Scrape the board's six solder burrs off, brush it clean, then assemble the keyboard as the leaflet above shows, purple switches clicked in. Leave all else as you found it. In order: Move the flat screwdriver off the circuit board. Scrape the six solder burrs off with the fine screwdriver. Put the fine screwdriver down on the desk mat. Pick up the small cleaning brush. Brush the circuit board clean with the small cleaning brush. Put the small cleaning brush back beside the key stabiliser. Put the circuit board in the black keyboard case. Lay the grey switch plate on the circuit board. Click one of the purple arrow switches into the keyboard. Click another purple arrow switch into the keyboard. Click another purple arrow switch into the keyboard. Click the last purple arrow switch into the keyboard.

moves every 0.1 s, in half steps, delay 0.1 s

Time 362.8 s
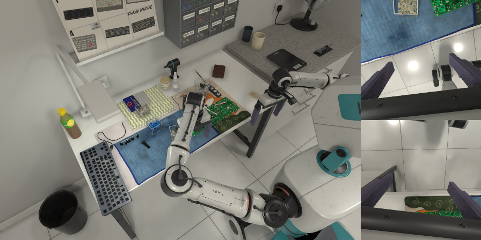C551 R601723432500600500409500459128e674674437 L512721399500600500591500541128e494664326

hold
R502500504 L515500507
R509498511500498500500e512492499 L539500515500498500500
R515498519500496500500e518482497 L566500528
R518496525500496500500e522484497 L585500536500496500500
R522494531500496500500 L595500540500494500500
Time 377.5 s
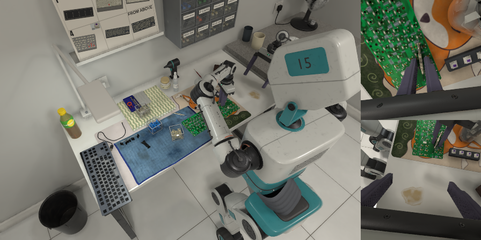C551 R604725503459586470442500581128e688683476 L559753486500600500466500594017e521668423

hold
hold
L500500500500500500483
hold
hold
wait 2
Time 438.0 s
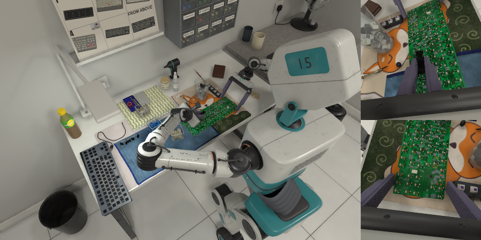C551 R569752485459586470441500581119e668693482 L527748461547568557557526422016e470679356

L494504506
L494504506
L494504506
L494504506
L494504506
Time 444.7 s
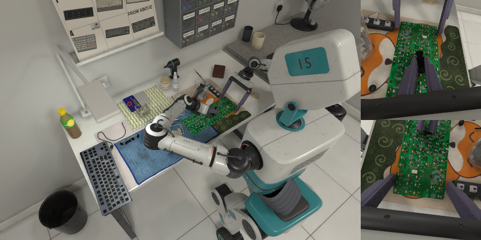C551 R569752486458586470442500582119e669693482 L546748468565567535566473430016e474680378

L489506509
L487506509
L487506511
L485506511
L485506511
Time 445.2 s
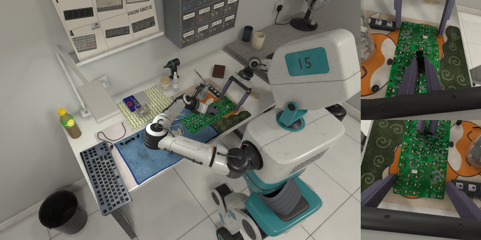C551 R569752486457586471444500583119e669693482 L545748469566567535566473430016e474680379

L483506513
L483506513
L483506513
L483506513
L483506513e502492504
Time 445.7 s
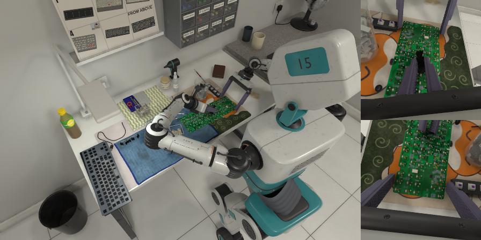C551 R569752487457586472445500583119e669693482 L544748470566567534565472430016e474681379

L483506513
L481504515
L483506515
L483506513
L481504515
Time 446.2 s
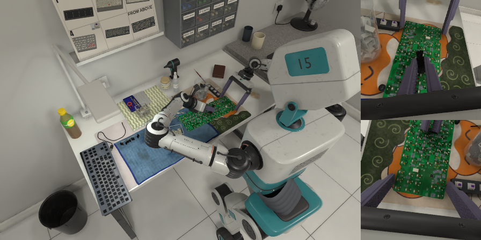C551 R569752487457586472445500584119e669693482 L543748471566567534565472430016e475681380

L481504515
R505502488 L483506515
L483506515
L487504509
L490504507
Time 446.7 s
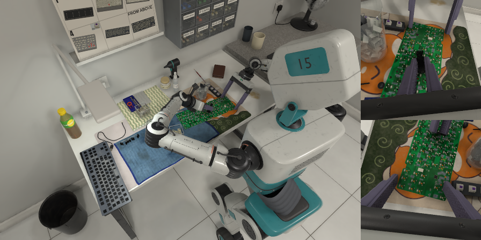C551 R569752486457586472443498582105e670693482 L541748473565567536566473430016e475681381

hold
hold
hold
R500500500500500500500 L500500500500500500500
hold
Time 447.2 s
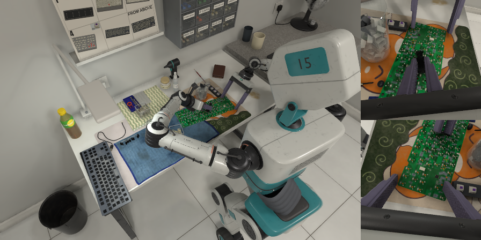C551 R569752486458586471441499581105e669693482 L539748474564567536566474430016e475681381

hold
hold
hold
hold
R500494500 L500494500
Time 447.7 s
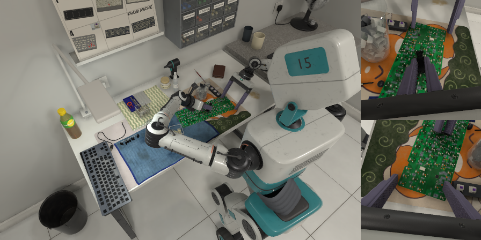C551 R569752486458586471441498581105e669693482 L539748474564567536566474430016e475681381

R500488500 L500486500
R500486500 L500484500
R500488500 L500486500
L500492500
R498498500
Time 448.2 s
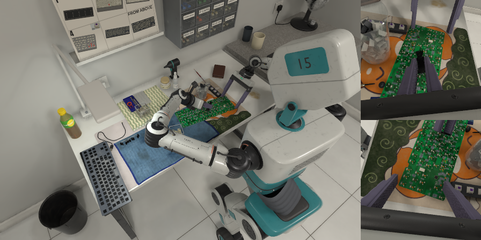C551 R569749486458586471441499581105e669692482 L539745474564567536566474430016e475680381

hold
hold
R492486499500504500523
R480474495500508500500
R461482491500516498500
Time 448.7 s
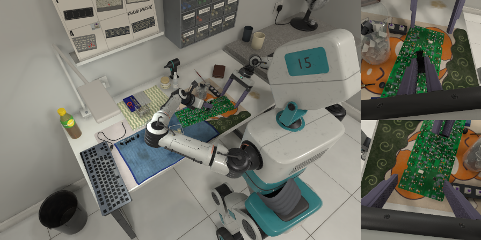C551 R568747485457586472443499582105e669692482 L539744474564567536566474430016e475680380

R449496487498522498500
R445502486498522500500
R449506487498520500500
R465514490500512500500
R482520495
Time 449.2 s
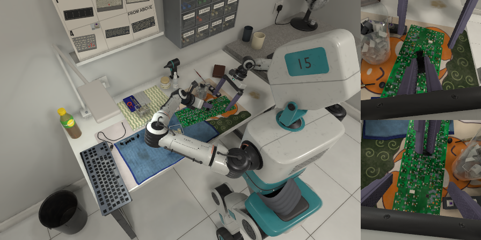C551 R555746482454586478458501591128e660690484 L539744474564567536566474430016e475680381

hold
R500504500500500500500
hold
hold
R502512500
R502522500
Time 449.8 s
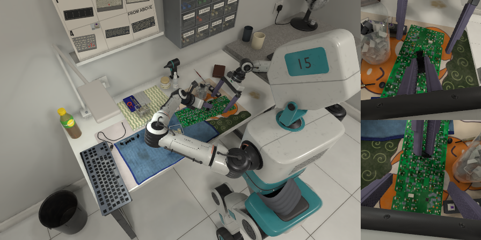C551 R553749482454586479459500591128e658691484 L539744474564567536566474430016e475680381

R500520500
R500512500
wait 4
R500502500
hold
hold
R500502500500500500494
hold
hold
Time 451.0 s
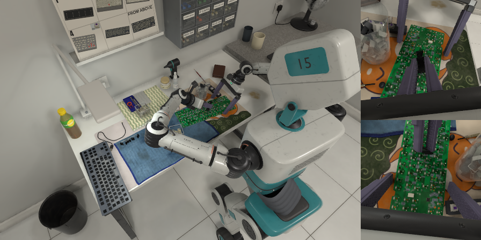C551 R553752482453586479459500591128e659693484 L539744474564567536566474430016e475680381

hold
R500502500500500500494
hold
R500502500500500500494
hold
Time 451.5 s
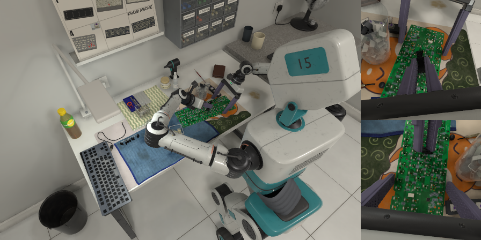C551 R553752482453586479459500591119e659693484 L539744474564567536566474430016e475680381

hold
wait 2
R502500498500498500500
R504500496500496500500
R505500492500494500500
R507500489500492500500
